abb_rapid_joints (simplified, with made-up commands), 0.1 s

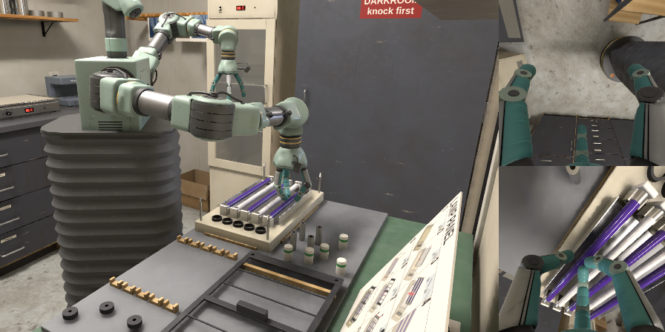R joints 85 47 -91 93 -127 101 44, 538 -282 939, 3 -1 -100, -87 49 -3, 15, tips 0 -22 145, 5 10 145, -11 9 143. L joints -21 126 25 112 -87 93 -84, 394 378 1141, 0 0 -100, 0 -100 0, 142, tips 0 82 147, 71 -41 147, -71 -41 147. Torso joints 400. Base. Camera 309 -1301 1359, 10 95 -30, 99 -10 2
T_ROB_R: MoveAbsJ [85.2,46.5,-91.2,92.6,-126.7,101.5,44.3], v10, fine, tool0;
T_ROB_R: g_MoveTo 15.4;
T_ROB_R: Set_thumb [0.0,-22.3,145.2];
T_ROB_R: Set_index [4.9,9.9,144.7];
T_ROB_R: Set_middle [-10.7,8.6,142.5];
T_ROB_L: MoveAbsJ [-20.7,125.7,24.6,112.5,-86.7,92.6,-84.4], v10, fine, tool0;
T_ROB_L: g_MoveTo 142.1;
T_ROB_L: Set_thumb [0.0,82.0,146.6];
T_ROB_L: Set_index [71.1,-41.0,146.5];
T_ROB_L: Set_middle [-71.1,-41.0,146.5];
Set_torso [399.9];
Set_base [0.0,0.0,0.0];

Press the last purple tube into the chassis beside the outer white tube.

T_ROB_R: MoveAbsJ [87.8,52.0,-93.1,88.2,-123.6,101.2,28.2], v300, fine, tool0;
T_ROB_R: g_MoveTo 17.4;
T_ROB_R: Set_thumb [0.0,-20.9,146.0];
T_ROB_R: Set_index [13.3,11.6,145.7];
T_ROB_R: Set_middle [-13.7,9.1,144.0];
